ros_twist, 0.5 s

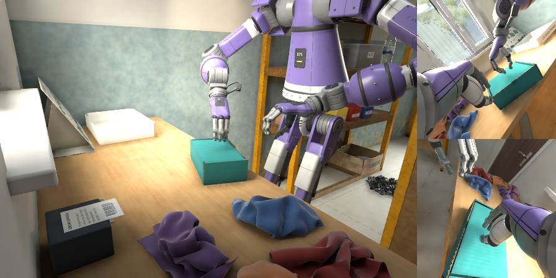R 401 -2 855, 0 0 -100, 49 87 0, 18, tips 15 30 124, 21 63 125, 4 64 126, -12 64 122. L 311 142 895, 41 -23 -88, -77 43 -47, 20, tips 15 -29 124, 21 -65 125, 4 -65 125, -12 -65 121. Base. Camera 932 722 1155, -51 -79 -33, -84 54 2

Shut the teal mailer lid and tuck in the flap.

right_twist: {linear: {x: -0.036, y: -0.016, z: 0.021}, angular: {x: 0.00, y: 0.00, z: 0.00}}
right_gripper: {position: 0.019}
right_thumb: {thumb_x: 0.000, thumb_y: 0.000, thumb_z: 0.000}
right_index: {index_x: 0.000, index_y: 0.000, index_z: 0.000}
right_middle: {middle_x: 0.000, middle_y: 0.000, middle_z: 0.000}
right_ring: {ring_x: 0.000, ring_y: 0.000, ring_z: 0.000}
left_twist: {linear: {x: 0.000, y: 0.000, z: 0.000}, angular: {x: 0.00, y: 0.00, z: 0.00}}
left_gripper: {position: 0.021}
left_thumb: {thumb_x: 0.000, thumb_y: 0.000, thumb_z: 0.000}
left_index: {index_x: 0.000, index_y: 0.000, index_z: 0.000}
left_middle: {middle_x: 0.000, middle_y: 0.000, middle_z: 0.000}
left_ring: {ring_x: 0.000, ring_y: 0.000, ring_z: 0.000}
cmd_vel: {linear: {x: 0.000, y: 0.000}, angular: {z: 0.000}}
